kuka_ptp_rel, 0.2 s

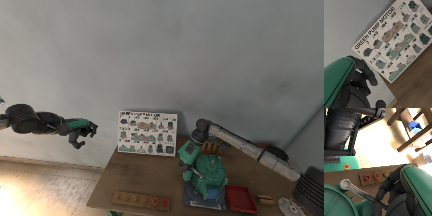R joints 55 29 -69 78 91 -88 -93, 416 -82 213, 7 -8 -99, -72 69 -11, 0, tips 18 34 106, 19 55 108, 7 45 62, -11 41 97, -22 42 51. L joints 33 105 -45 128 78 -38 25, 388 350 371, 0 0 -100, -98 21 0, 15, tips 17 -26 106, 18 -68 108, 6 -44 74, -10 -40 66, -21 -39 59. Torso joints 435. Base. Camera 90 10 755, 83 9 -55, 11 -99 0

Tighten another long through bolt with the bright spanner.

R: GRIP(0.0)
R: SET_ring({ring_x 0.1, ring_y 0.8, ring_z 3.9})
L: GRIP(14.8)
